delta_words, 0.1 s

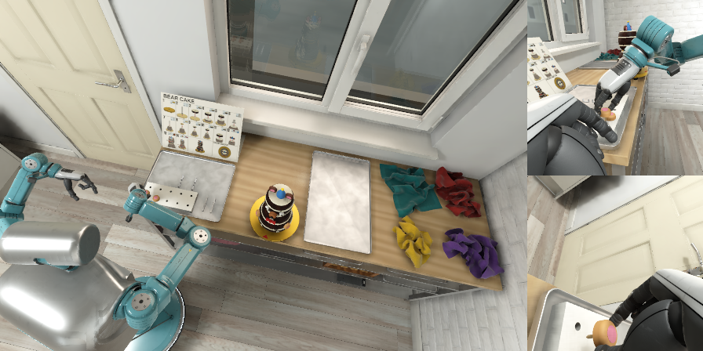R -467 1183 549, 23 92 31, -71 -6 71, 12, tips 15 31 124, 15 73 126, 6 44 65. L -696 1124 508, 34 75 -56, -92 14 -37, 44, tips 15 -6 124, 15 -87 126, 6 -44 75. Base. Camera 1263, 6 87 49, 100 -7 0

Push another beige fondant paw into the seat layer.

R right 43 up 12 near 13 tipaway 8 cw 11 tipleft 5 close 12t500503499i500495499m500500503 L right 0 open 1t499501501i500500499m500500500 B500500500
